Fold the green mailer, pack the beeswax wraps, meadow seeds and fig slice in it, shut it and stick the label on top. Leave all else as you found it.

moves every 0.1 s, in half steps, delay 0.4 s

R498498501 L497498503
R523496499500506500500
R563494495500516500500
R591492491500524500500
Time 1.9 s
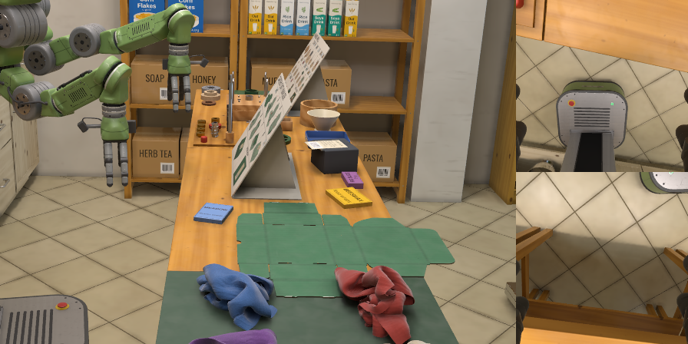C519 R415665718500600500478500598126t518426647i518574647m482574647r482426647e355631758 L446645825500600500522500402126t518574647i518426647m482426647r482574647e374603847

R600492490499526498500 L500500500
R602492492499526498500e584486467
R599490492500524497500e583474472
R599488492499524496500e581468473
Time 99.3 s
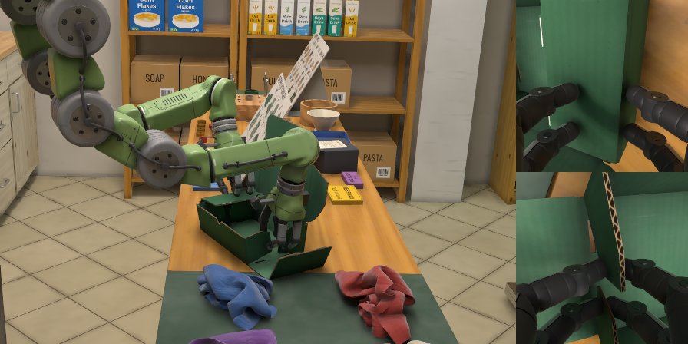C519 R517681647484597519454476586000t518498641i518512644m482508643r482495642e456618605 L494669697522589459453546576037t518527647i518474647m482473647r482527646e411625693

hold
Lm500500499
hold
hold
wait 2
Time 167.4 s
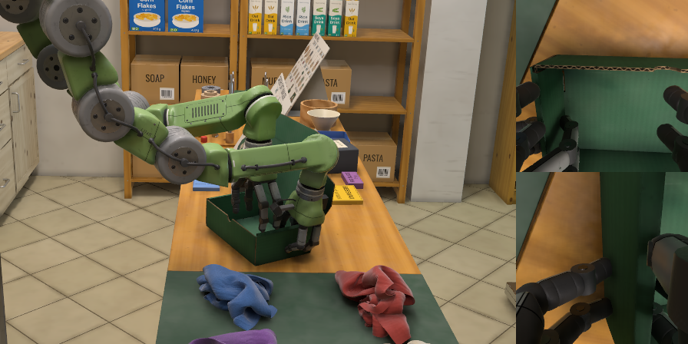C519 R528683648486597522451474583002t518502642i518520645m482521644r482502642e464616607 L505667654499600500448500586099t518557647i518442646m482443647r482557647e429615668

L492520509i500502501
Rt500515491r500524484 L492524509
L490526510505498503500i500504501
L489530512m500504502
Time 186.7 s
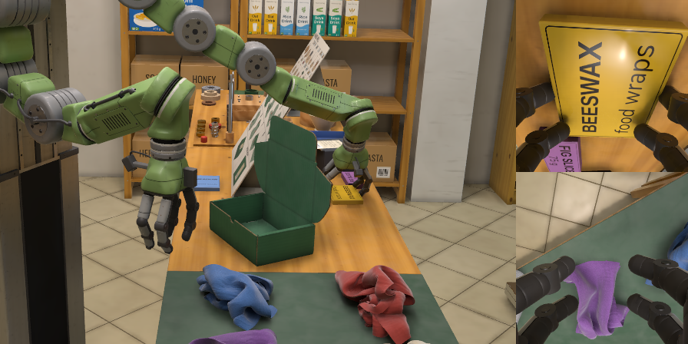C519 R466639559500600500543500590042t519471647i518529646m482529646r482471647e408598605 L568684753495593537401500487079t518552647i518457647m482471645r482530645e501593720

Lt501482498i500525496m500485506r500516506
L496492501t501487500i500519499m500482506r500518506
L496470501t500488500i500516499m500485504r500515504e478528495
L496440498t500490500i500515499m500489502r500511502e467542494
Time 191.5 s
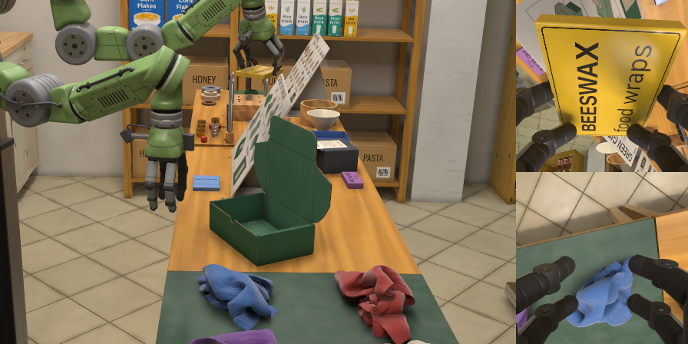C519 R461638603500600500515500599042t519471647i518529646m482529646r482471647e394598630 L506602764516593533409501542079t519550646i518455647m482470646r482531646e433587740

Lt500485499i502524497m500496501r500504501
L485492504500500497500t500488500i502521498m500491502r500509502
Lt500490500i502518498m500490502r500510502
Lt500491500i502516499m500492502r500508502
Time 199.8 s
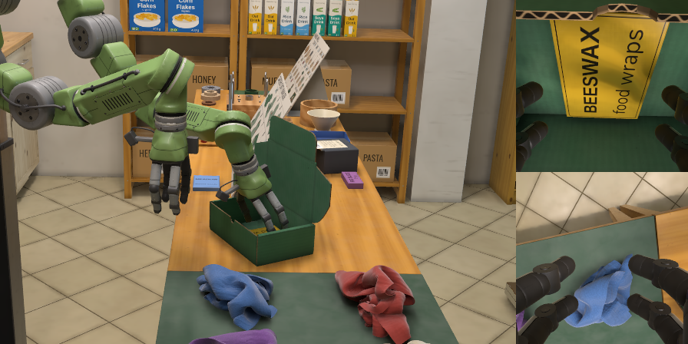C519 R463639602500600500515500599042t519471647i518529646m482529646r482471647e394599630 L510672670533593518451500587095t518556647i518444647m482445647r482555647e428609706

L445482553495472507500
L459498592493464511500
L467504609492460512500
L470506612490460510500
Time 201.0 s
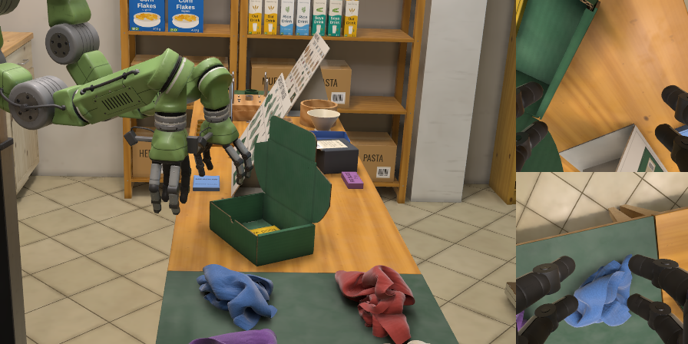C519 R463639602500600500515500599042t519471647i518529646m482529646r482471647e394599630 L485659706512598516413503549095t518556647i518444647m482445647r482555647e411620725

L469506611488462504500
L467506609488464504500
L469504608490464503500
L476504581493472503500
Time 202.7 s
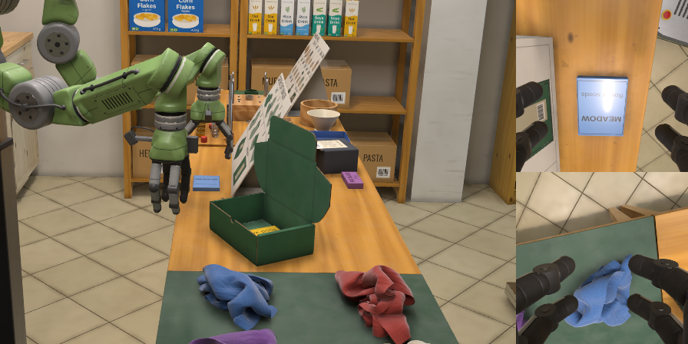C519 R463639602500600500515500599042t519471647i518529646m482529646r482471647e394599630 L472661752500600500400500495095t518556647i518444647m482445647r482555647e400623740

L499564552
L500564551
L499560537
L498556520
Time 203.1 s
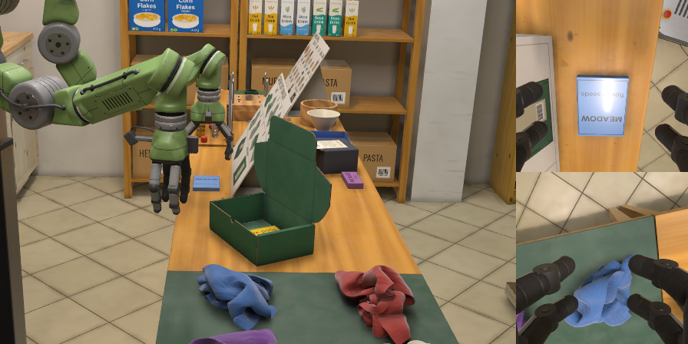C519 R463639602500600500515500599042t519471647i518529646m482529646r482471647e394599630 L472665755499600500400499495095t518556647i518444647m482445647r482555647e400624741

L496552508
L498544501
L497526500
hold
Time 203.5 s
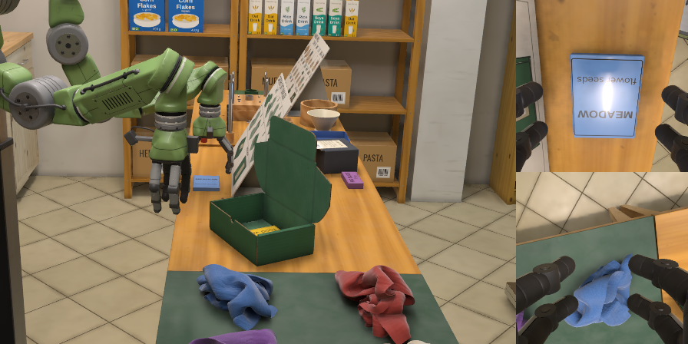C519 R463639602500600500515500599042t519471647i518529646m482529646r482471647e394599630 L472677764499600500400499495095t518556647i518444647m482445647r482555647e400626742

hold
L500498500
Lt500498500i500502500m500502500r500497500
Lt500492500i500508500m500508500r500492500
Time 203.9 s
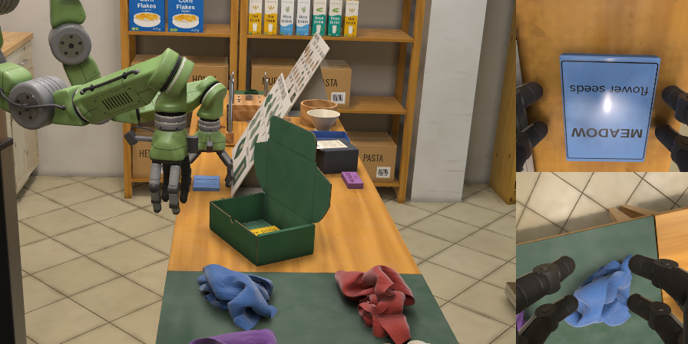C519 R463639602500600500515500599042t519471647i518529646m482529646r482471647e394599630 L472686765499600500400499495095t518556647i518444647m482445647r482555647e399627742

Lt500489500i500512500m500512500r500488500
Lt500490500i500512500m500512500r500488500
Lt500494500i500512500m500512500r500488500
Lt500496500i500505500m500501500r500499500
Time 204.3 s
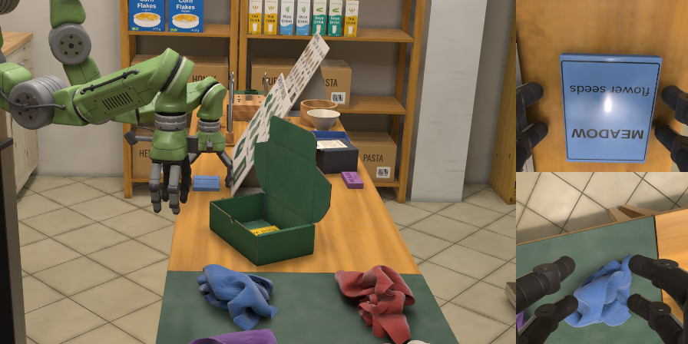C519 R463639602500600500515500599042t519471647i518529646m482529646r482471647e394599630 L472686765500600500400500495090t518553647i518447647m482447647r482552647e399627742

Lt500495500i500517498m500517498r500482498
Lt500481498i500535492m500536492r500463492
Lt500469493i500549483m500549483r500449482
Li500546484m500546484
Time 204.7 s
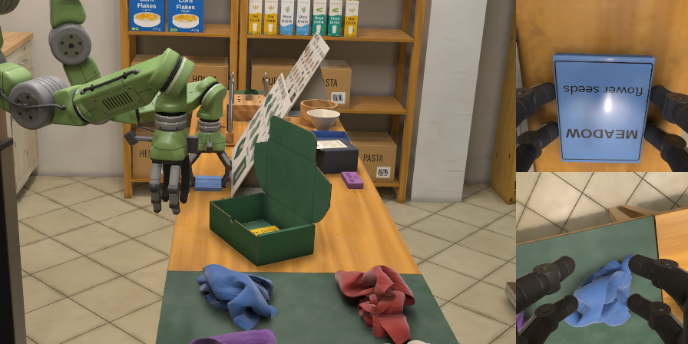C519 R463639602500600500515500599042t519471647i518529646m482529646r482471647e394599630 L472686765500600500400500495072t518544647i518457647m482456647r482544647e399627742

hold
hold
Lt500472494m500545484r500452483
L497494500
L497472500
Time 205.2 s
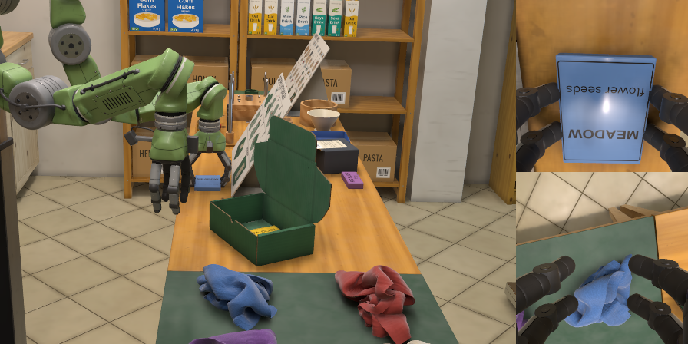C519 R463639602500600500515500599042t519471647i518529646m482529646r482471647e394599630 L472686765500600500400500495066t518542646i518461646m482460646r482542646e399627742

L497448500
L498424501
L500408497
L502406477500506500500
L504418451500514500500
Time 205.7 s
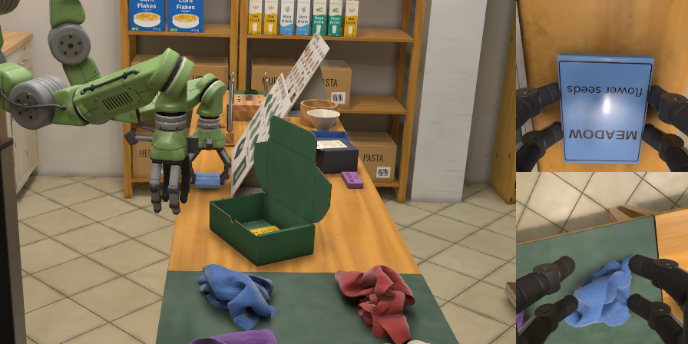C519 R463639602500600500515500599042t519471647i518529646m482529646r482471647e394599630 L472681765500600500400500495064t518542646i518462646m482461646r482541646e399627742

L505446424498522501500
L509474403500528503500
L511490393500532503500
Re502502499 L510496392498532501500e505488481
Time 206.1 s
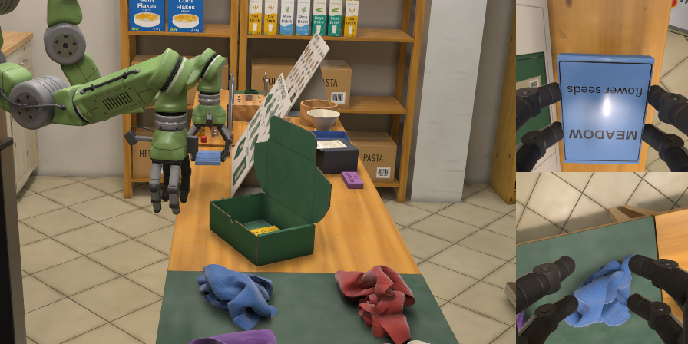C519 R463639602500600500515500599042t519471647i518529646m482529646r482471647e394599630 L473665762501600500400501498064t518542646i518462646m482461646r482541646e401625742

L510496392497532500500
L507496391497532500500
L508496393499534498500
L510496392499534498500
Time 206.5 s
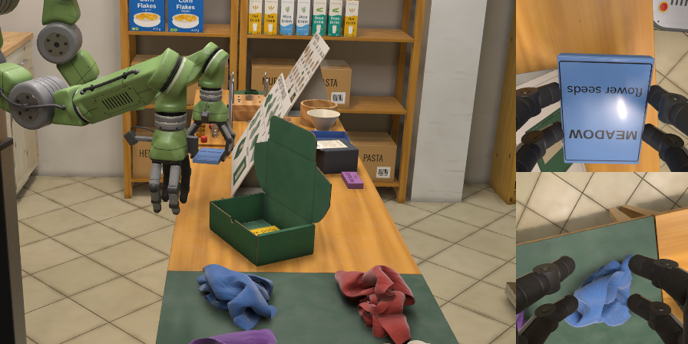C519 R463639602500600500515500599042t519471647i518529646m482529646r482471647e394599630 L475659739500600501402500521064t518542646i518462646m482461646r482541646e402622738

L510496392497532500500
L510494392497532500500
L511496393498532501500
L511496393500532500500
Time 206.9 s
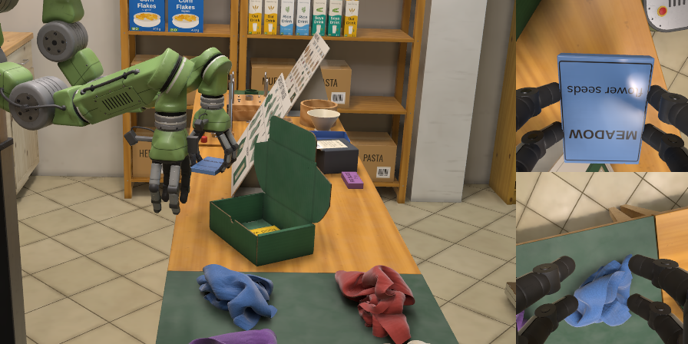C519 R463639602500600500515500599042t519471647i518529646m482529646r482471647e394599630 L477659716500600501410500544064t518542646i518462646m482461646r482541646e405620733

L514494393497532500500
L519494394497534500500
L528496398497532500500
L537496400499532498500
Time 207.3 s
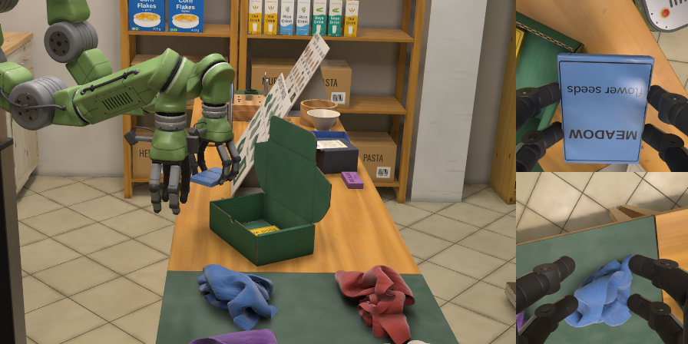C519 R463639602500600500515500599042t519471647i518529646m482529646r482471647e394599630 L479659697499600501421499561064t518542646i518462646m482461646r482541646e411619727

L548496404497532497500
L550496413496528498500
L531496446496518498500
L510496481
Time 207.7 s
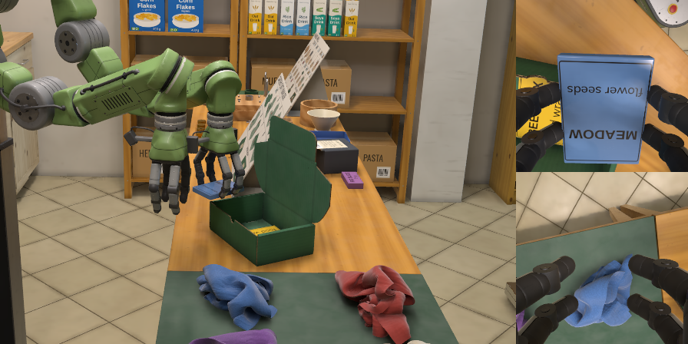C519 R463639602500600500515500599042t519471647i518529646m482529646r482471647e394599630 L484658674499600501437498578064t518542646i518462646m482461646r482541646e420614716

hold
hold
hold
hold
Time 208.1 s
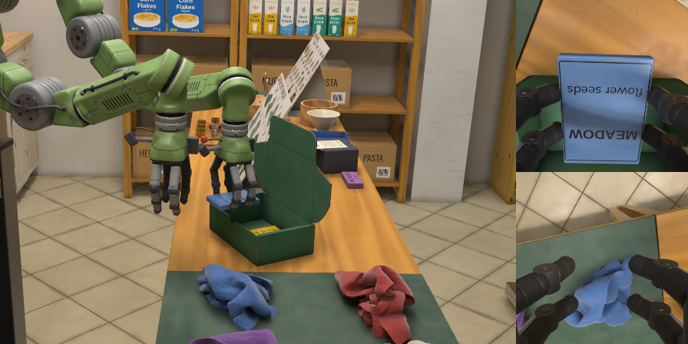C519 R463639602500600500515500599042t519471647i518529646m482529646r482471647e394599630 L492658659499600501451499587064t518542646i518462646m482461646r482541646e430606705

L503500503
hold
hold
hold
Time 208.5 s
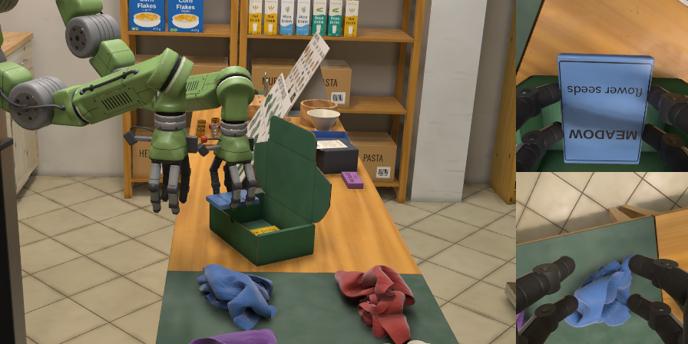C519 R462639602500600500515500599042t519471647i518529646m482529646r482471647e394599630 L491658660500600500451500587064t518542646i518462646m482461646r482541646e430606705

L524504519
L549512535
L563518542500498500500
L560522539
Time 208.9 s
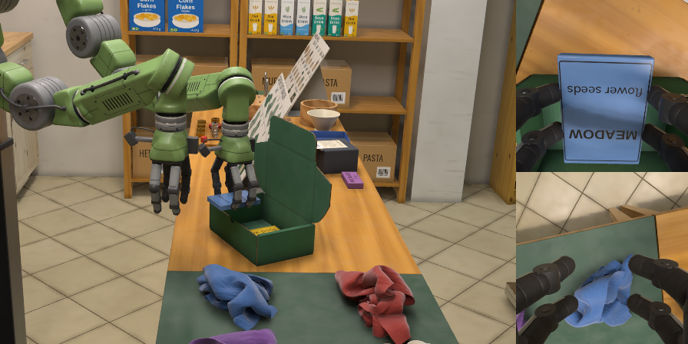C519 R463639602500600500515500599042t519471647i518529646m482529646r482471647e394599630 L492658660500600500451500587064t518542646i518462646m482461646r482541646e430606705

L546534532
L530548522
L513560513
L502562506
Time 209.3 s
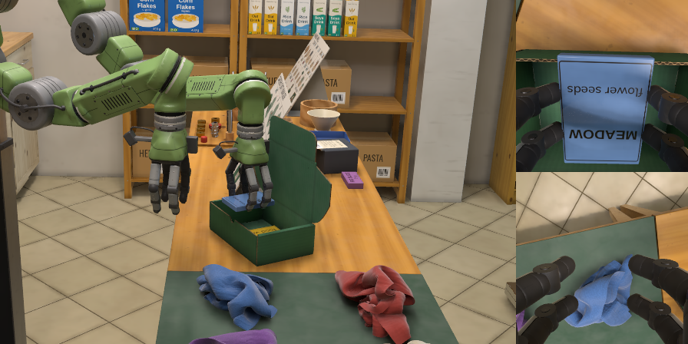C519 R463639602500600500515500599042t519471647i518529646m482529646r482471647e394599630 L502661666500600500450500587064t518542646i518462646m482461646r482541646e435603706

L497556503e512498496
L498544501
L498532501
L498520501
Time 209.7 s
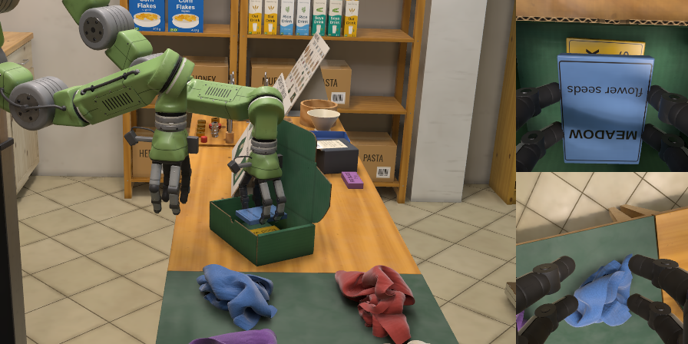C519 R463639602500600500515500599042t519471647i518529646m482529646r482471647e394599630 L508674670499600500450499587064t518542646i518462646m482461646r482541646e442599707

L497512503
hold
hold
hold
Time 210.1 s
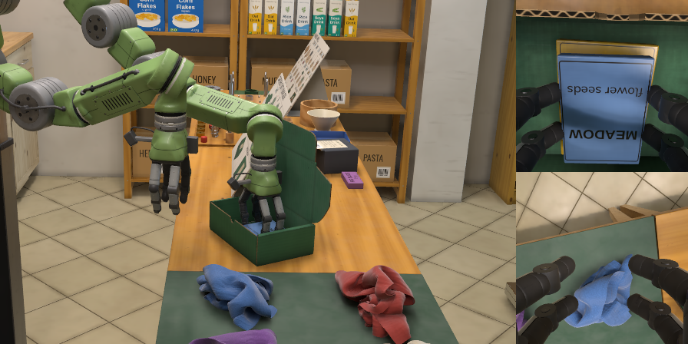C519 R463639602500600500515500599042t519471647i518529646m482529646r482471647e394599630 L509681669500600500450500587064t518542646i518462646m482461646r482541646e443598706

hold
hold
L494496502
hold
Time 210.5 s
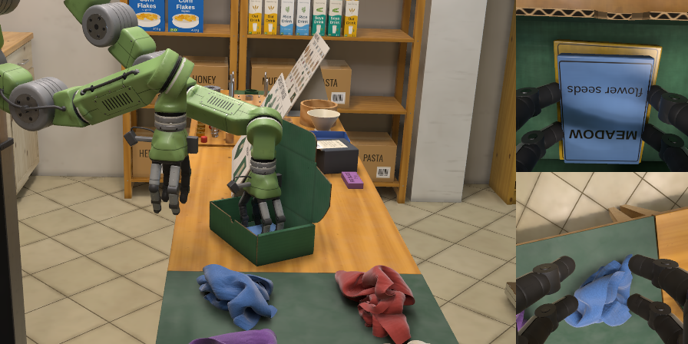C519 R463639602500600500515500599042t519471647i518529646m482529646r482471647e394599630 L509682669500600500450500587064t518542646i518462646m482461646r482541646e443597706

hold
hold
Lt500486498i500523495m500524495r500474495
Lt500501500i500501500m500501500r500500501
Li500499500m500499500r500501500
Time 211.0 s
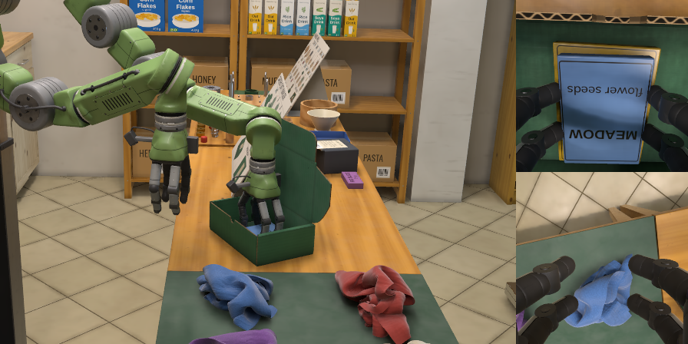C519 R463639602500600500515500599042t519471647i518529646m482529646r482471647e394599630 L508682669500600500450500587064t518542646i518462646m482461646r482541646e443598706

Lt500501500i500499500m500499500r500501500
Lt500501500i500499500m500499500r500500499
Lt500502500i500499500m500499500r500501500
Lt500507500i500490500m500490500r500507500
Lt500508500i500488500m500489500r500509500
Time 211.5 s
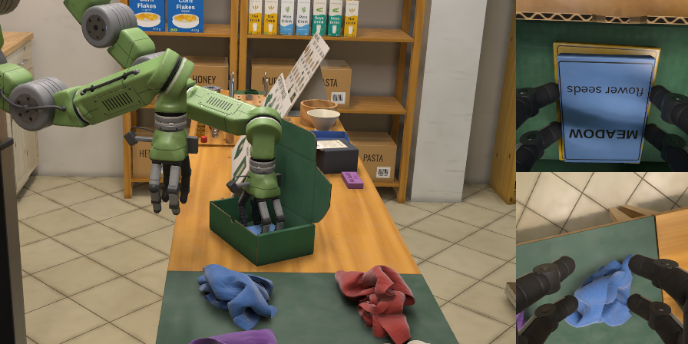C519 R463639602500600500515500599042t519471647i518529646m482529646r482471647e394599630 L508682669500600500450500587070t518544646i518459646m482459646r482544647e443598706

Lt500504500i500492500m500492500r500506500
Lr500502500
hold
Lr500499500
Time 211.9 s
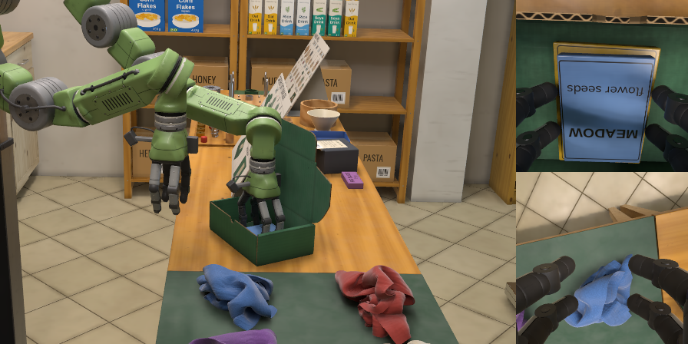C519 R463639602500600500515500599042t519471647i518529646m482529646r482471647e394599630 L508682669500600500450500587080t518549646i518453647m482453647r482548647e443598706

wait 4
L496474501
L494432499
L490398500
L487386506502498499500
L486388514505496496500
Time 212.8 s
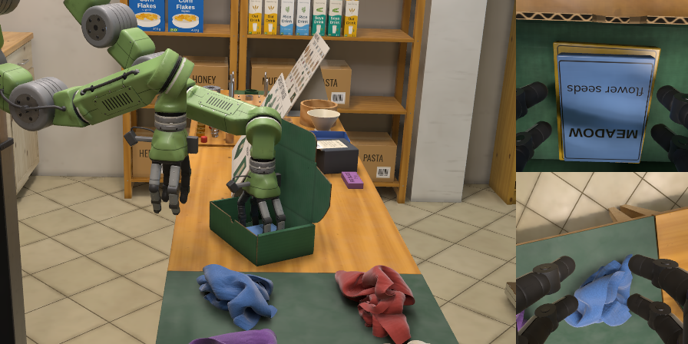C519 R463639602500600500515500599042t519471647i518529646m482529646r482471647e394599630 L508682669500600500450500587087t518551646i518448647m482448647r482552646e443598706

L485392523506496492500
L484394528510494490500
L484394534511494488500
L484394534511494488500
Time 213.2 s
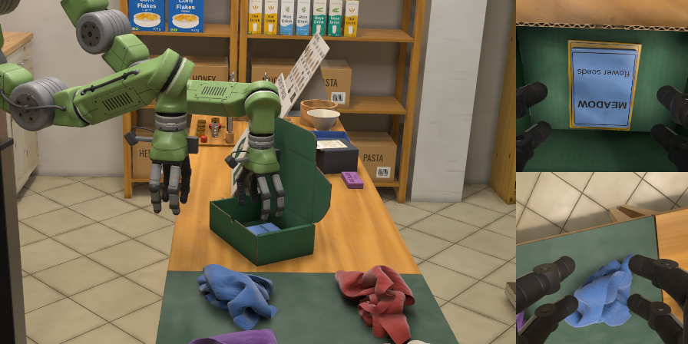C519 R463639602500600500515500599042t519471647i518529646m482529646r482471647e394599630 L507661670502600500449501586087t518551646i518448647m482448647r482551646e438603708

L482394535511492488500
L482394535511492488500
L483394537511494488500
L483394537511494488500
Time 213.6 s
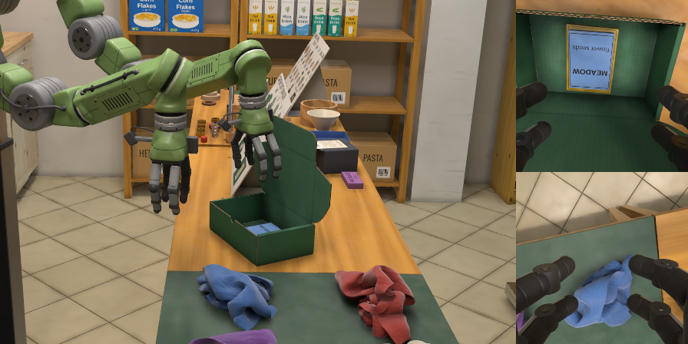C519 R463639602500600500515500599042t519471647i518529646m482529646r482471647e394599630 L504640676511599506446501584087t518551646i518448647m482448647r482551646e434602709

L483394537511492488500
L484416528510494490500
L491456515
hold
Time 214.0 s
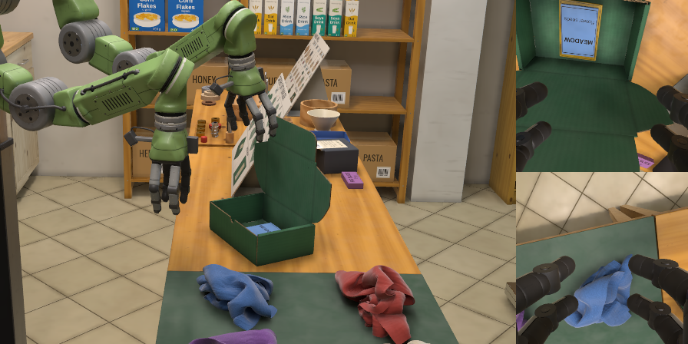C519 R463639602500600500515500599042t519471647i518529646m482529646r482471647e394599630 L501618683520597513442501582087t518551646i518448647m482448647r482551646e430591711

hold
L500500503
hold
hold
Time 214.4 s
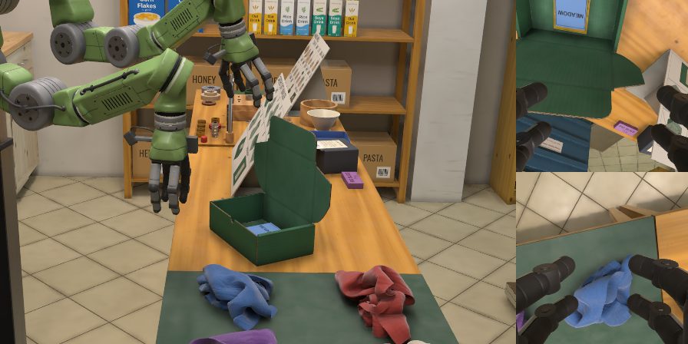C519 R462639602500600500515500599042t519471647i518529646m482529646r482471647e394599630 L499604687525595518440501580087t518551646i518448647m482448647r482551646e427583712

B501503493
B503508482
B505514469
B507520457
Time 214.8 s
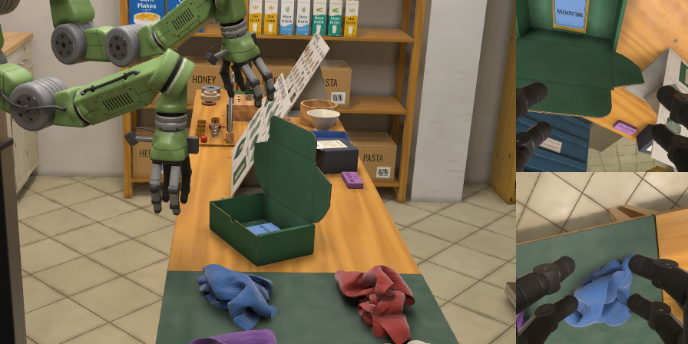C519 R463639602500600500515500599042t519471647i518529646m482529646r482471647e394599630 L500604688525595519440500580087t518551646i518448647m482448647r482551646e427582712

B509525445
B511529436
B513532429
B514534424
